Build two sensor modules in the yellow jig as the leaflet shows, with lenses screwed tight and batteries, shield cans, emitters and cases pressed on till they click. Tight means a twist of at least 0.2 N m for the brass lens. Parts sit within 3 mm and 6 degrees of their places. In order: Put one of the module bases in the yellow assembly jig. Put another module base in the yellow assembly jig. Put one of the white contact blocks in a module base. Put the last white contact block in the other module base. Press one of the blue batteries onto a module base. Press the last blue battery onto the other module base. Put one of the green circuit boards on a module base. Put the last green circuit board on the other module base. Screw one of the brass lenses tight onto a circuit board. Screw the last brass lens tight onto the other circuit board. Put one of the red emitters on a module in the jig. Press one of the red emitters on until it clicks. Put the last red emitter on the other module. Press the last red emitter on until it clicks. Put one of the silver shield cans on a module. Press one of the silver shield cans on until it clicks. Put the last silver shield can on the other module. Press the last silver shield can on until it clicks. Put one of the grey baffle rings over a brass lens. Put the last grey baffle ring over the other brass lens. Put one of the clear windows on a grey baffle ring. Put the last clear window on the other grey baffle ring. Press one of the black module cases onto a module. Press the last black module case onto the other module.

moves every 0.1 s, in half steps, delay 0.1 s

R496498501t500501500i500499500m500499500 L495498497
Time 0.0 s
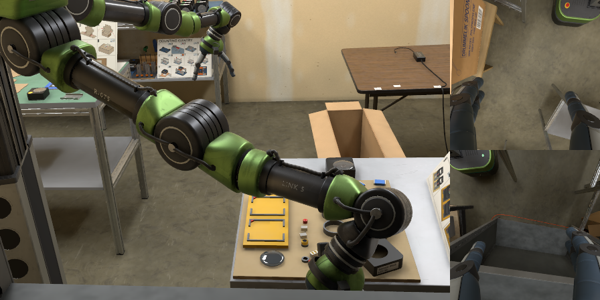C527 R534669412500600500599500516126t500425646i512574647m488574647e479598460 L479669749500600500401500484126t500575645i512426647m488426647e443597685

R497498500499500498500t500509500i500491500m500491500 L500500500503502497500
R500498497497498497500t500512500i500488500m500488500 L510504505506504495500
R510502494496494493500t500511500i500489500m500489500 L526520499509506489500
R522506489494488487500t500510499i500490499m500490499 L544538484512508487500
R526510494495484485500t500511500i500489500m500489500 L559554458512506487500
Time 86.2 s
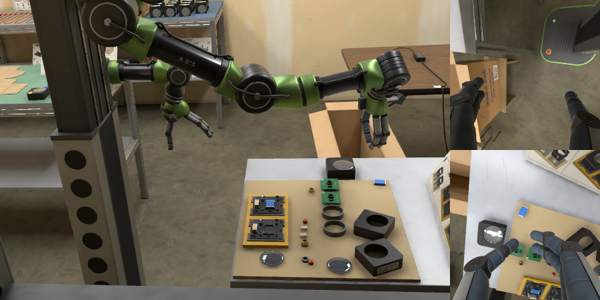C527 R593669585500600499522499402019t500481645i512517647m488518647e511615560 L459695660533594496406534511126t500575645i512426647m488426647e371624670

R537492513500568497500
R528496511500550497500
R516500507500532497500
R508500503500518497500
hold
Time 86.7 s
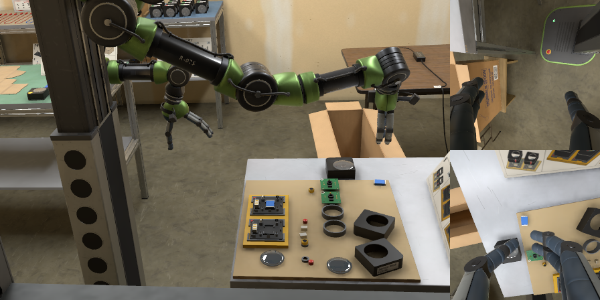C527 R601667588500600500478500402019t500481645i512517647m488518647e511615561 L459695660533594496406534511126t500575645i512426647m488426647e371624670

hold
hold
R496498498500500500500
hold
hold
R499498498
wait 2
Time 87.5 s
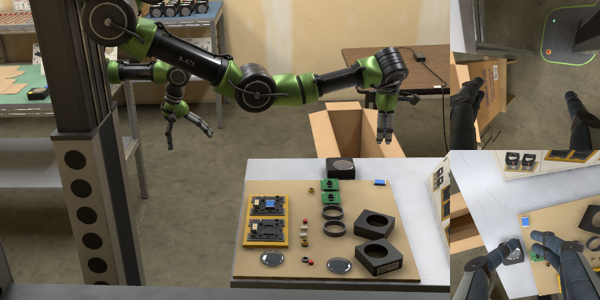C527 R601667588500600500475500403019t500481645i512517647m488518647e511616561 L459695660533594496406534511126t500575645i512426647m488426647e371624670

hold
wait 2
R494498500
R494496500
hold
hold
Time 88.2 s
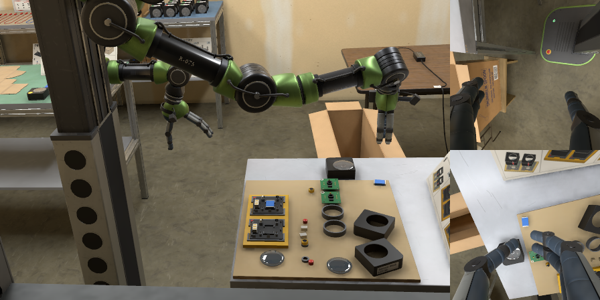C527 R601667588500600500475500403019t500481645i512517647m488518647e511616561 L459695660533594496406534511126t500575645i512426647m488426647e371624670

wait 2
R496504498 L497504500
R496516498e500518500 L497518500e502520499
R496536498e500536500 L497536500e502538499
R499554498e500550500 L499554498e503554500
R499564498e500554500 L499564498e503560500
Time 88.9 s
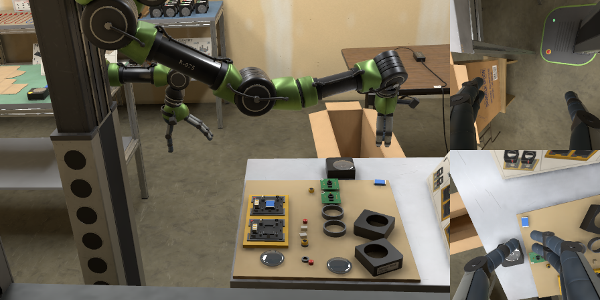C527 R600671588500600500475500403019t500481645i512517647m488518647e510618561 L459699660533594496406534511126t500575645i512426647m488426647e371626669

R500564500e500554500 L499566498e503560500
R497560500e500556500 L497560500e503558500
R497556500e500556500 L497556500e500558500
R497554500e500556500 L497556500e500558500
R497554500e500556500 L497556500e502560499
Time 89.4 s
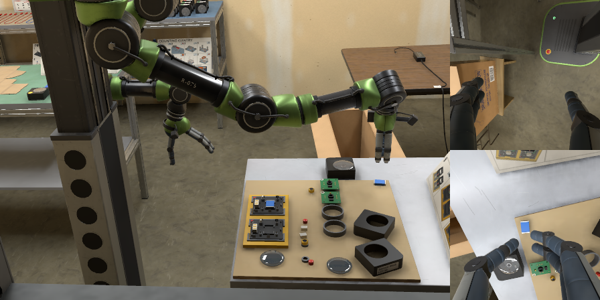C527 R601683588500600500475500403019t500481645i512517647m488518647e510629561 L459711660533594496406534511126t500575645i512426647m488426647e372637670

R497548500e500556500 L499550498e500558500
R497536500e502548499 L499536498e500550500
L499520498
hold
hold
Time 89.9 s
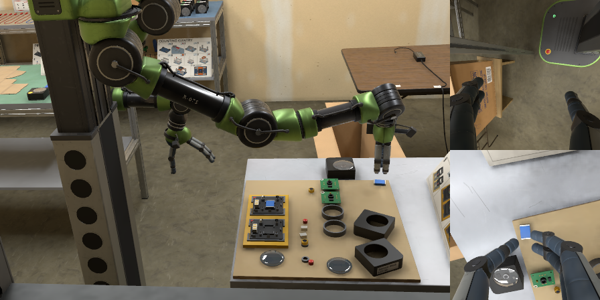C527 R601691588500600500475500403019t500481645i512517647m488518647e510640561 L459719660533594496406534511126t500575645i512426647m488426647e372647670

hold
R499506498
R499510498
R499514498
R499512498
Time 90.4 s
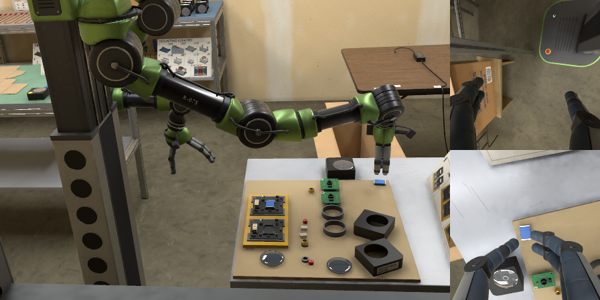C527 R601692588500600500475500403019t500481645i512517647m488518647e510640561 L459719660533594496406534511126t500575645i512426647m488426647e372648670

hold
R499504498
hold
hold
hold
hold
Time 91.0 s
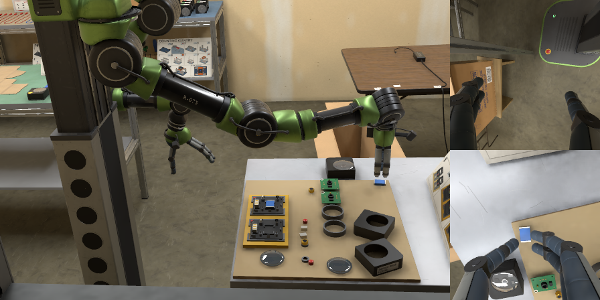C527 R601694588500600500475500403019t500481645i512517647m488518647e511640561 L459719660533594496406534511126t500575645i512426647m488426647e372648670

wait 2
R496506498
R494514500
R494524500503500500500
R494526500
R496526498
R496522498500500500500
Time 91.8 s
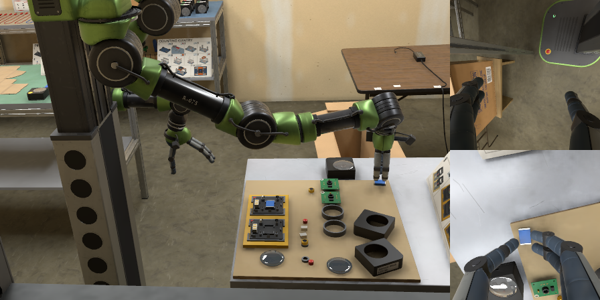C527 R600697588500600501475500403019t500481645i512517647m488518647e510640561 L459719660533594496406534511126t500575645i512426647m488426647e372648670

R497516500
R497512500
hold
hold
hold
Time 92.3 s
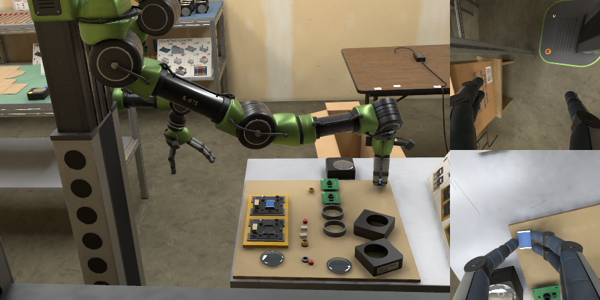C527 R600700588500600500475500403019t500481645i512517647m488518647e510640561 L459719660533594496406534511126t500575645i512426647m488426647e372648670

Rt500504500i500496500m500496500
Rt500505500i500495500m500495500
Ri500495500m500495500
Rt500505500i500495500m500495500
Rt500505500i500500499m500499500
Rt500505500
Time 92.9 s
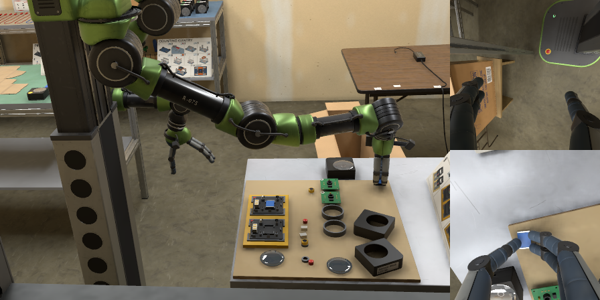C527 R600700588500600500475500403010t500486646i512513647m488513647e510640561 L459719660533594496406534511126t500575645i512426647m488426647e372648670

Rt500505500i500501500m500501500
Rt500505500
Rt500503499i500498500m500496499
Rt500508496i500494498m500492497
Rt500513492i500489495m500488495
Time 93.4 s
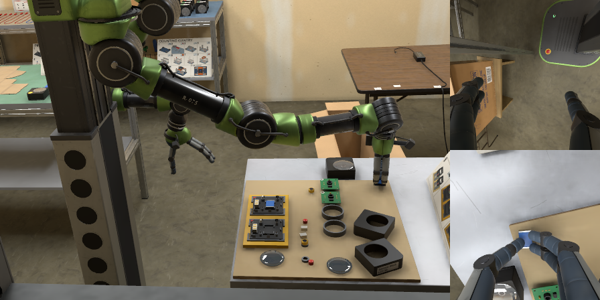C527 R600700588500600500475500403005t500491646i512513647m488513647e510640561 L459719660533594496406534511126t500575645i512426647m488426647e372648670

Rt500514492i500489495m500487495
hold
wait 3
R499498498 L497496500
R499488498e500488500 L497486500e500490494
R499474498e500474500 L497472500e500474494
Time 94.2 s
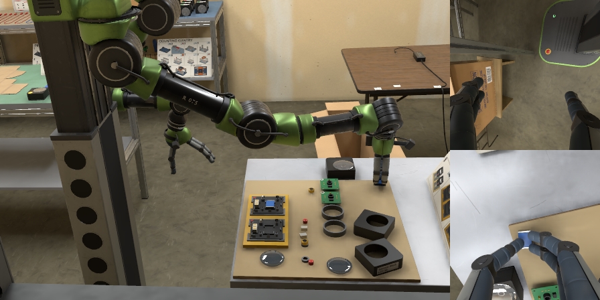C527 R600700588500600500475500403006t500490645i512513646m488513647e510640561 L459719660533594496406534511126t500575645i512426647m488426647e371647670

R497454500e500458500 L499456498e500460497
R497438500e500448500 L497442500e500448500
R497430500e500444500 L497434500e500444500
R497434500e500442500 L497436500e500444500
R497438500e500442500 L497440500e501446502
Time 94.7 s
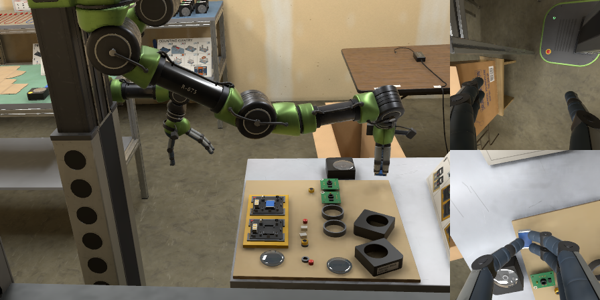C527 R600690588500600500475500403006t500490645i512513646m488513647e510633561 L459709660533594496406534511126t500575645i512426647m488426647e371640670

R497442500e500442500 L499442498e503446500
R497442500e500442500 L499442498e503446500
R497442500e500442500 L499442498e502444499
R496442498e502442499 L497444500e502444499
R496442498e502440499 L497444500e502444499
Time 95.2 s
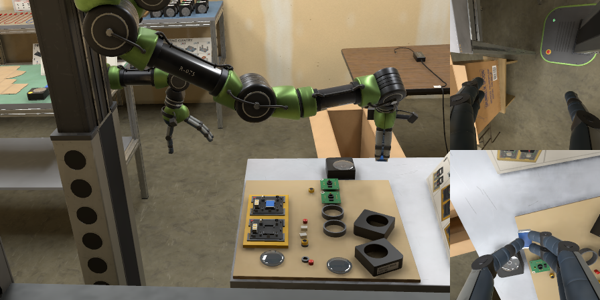C527 R600679588500600500475500403006t500490645i512513646m488513647e510622561 L459698660533594496406534511126t500575645i512426647m488426647e371629670

R497442497e502440499 L497444500e502444499
R499442498e502440499 L497444500e503444500
R499442498e503440500 L499444498e501446502
R497448500e503440500 L499448498e503446500
R497460500e503446500 L499460498e503452500
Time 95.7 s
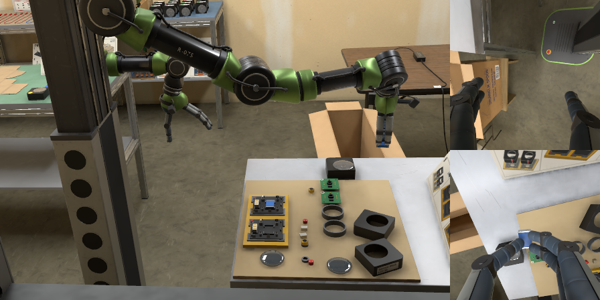C527 R600667587500600500475500403006t500490645i512513646m488513647e510609561 L459686660533594496406534511126t500575645i512426647m488426647e371616670

R497476500e501462502 L497476500
hold
hold
hold
hold
R486500493500504500500
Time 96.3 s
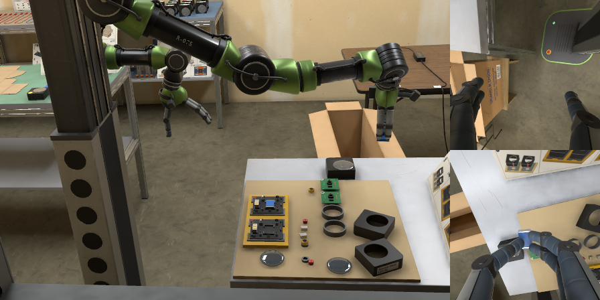C527 R600664588500600500475500403006t500490645i512513646m488513647e510604561 L459683660533594496406534511126t500575645i512426647m488426647e371611670

R472504482500512500500
R447514466500524500500
R423520450500536500500
R403528436500546500500
R388530427500552500500
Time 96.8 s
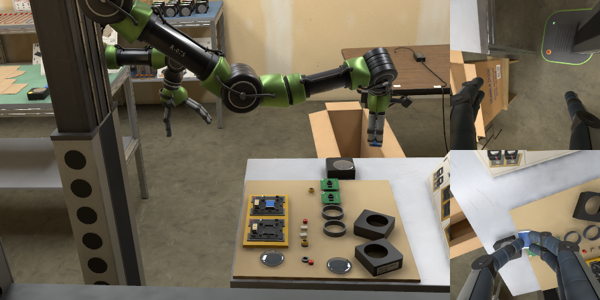C527 R591667581500600500460500408006t500490645i512513646m488513647e498620557 L459683660533594496406534511126t500575645i512426647m488426647e371611670

R380534421500554500500
R377534421500556500500
R379536419500558500500
R380536421500558500500
R380536421498558501500
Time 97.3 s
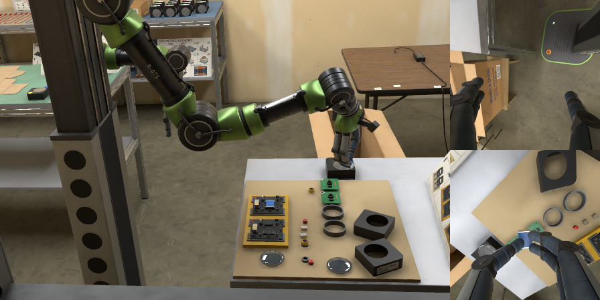C527 R568674566501600501428501430006t500490645i512513646m488513647e471638552 L459683660533594496406534511126t500575645i512426647m488426647e372611670

R379534422498558501500
R379534422498558501500
R379536422500556500500
R380536421500556500500
R380536421498556501500
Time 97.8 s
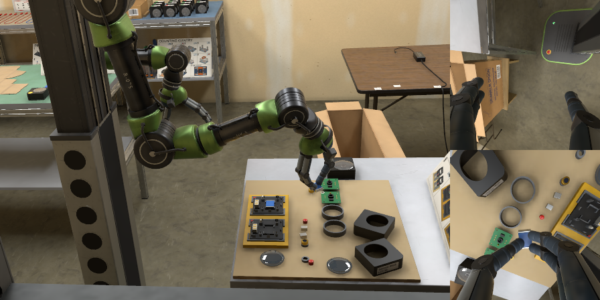C527 R544681550501600501407501463006t500490645i512513646m488513647e444646551 L458683660533594496406534511126t500575645i512426647m488426647e372612670

R380536421498558501500
R381536422498558501500
R391536427498552501500
R404532437498546501500
R429526453498534501500
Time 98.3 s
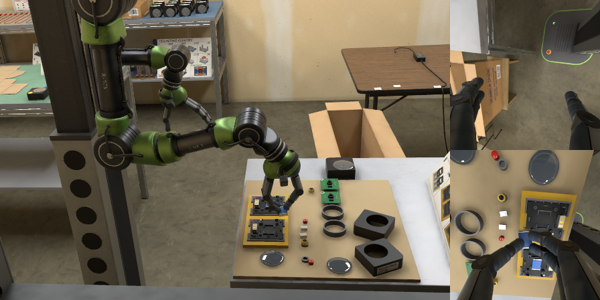C527 R524688536501600501400501496006t500490645i512513646m488513647e425646554 L458683660533594496406534511126t500575645i512426647m488426647e372612670

R453518469498522501500
R476512484500512500500
R488506492
hold
R499502498498502501500
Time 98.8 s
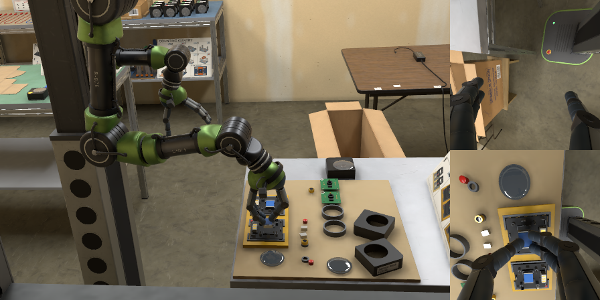C527 R516691531501600501400500509006t500490645i512513646m488513647e416645557 L458683660533594496406534511126t500575645i512426647m488426647e372611670

hold
R500500500
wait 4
R501500502
hold
hold
R501500502
hold
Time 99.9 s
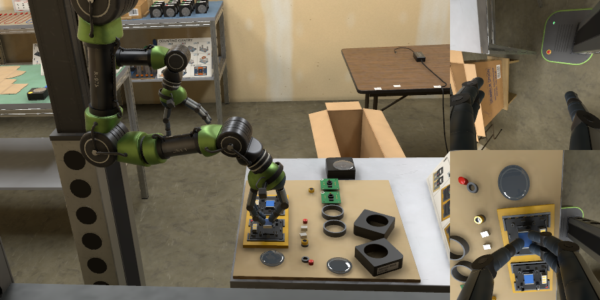C527 R516691531500600500401500510006t500490645i512513646m488513647e416645557 L458683660533594496406534511126t500575645i512426647m488426647e372611670

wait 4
R503506500
R503512500500502500500
R503516500
R503518500
R500516500
